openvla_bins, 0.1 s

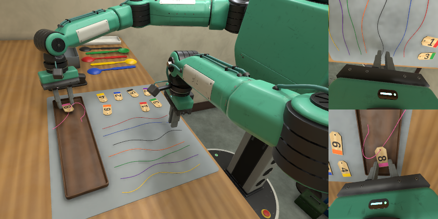R -347 -22 725, -4 85 52, -80 29 -53, 29. L 29 40 683, -13 78 61, -34 -61 71, 12. Base. Camera 483, 13 -79 -60

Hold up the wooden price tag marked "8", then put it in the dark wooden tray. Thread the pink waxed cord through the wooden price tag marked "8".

128 128 128 128 128 128 0 128 128 128 128 128 128 28 128 128 128
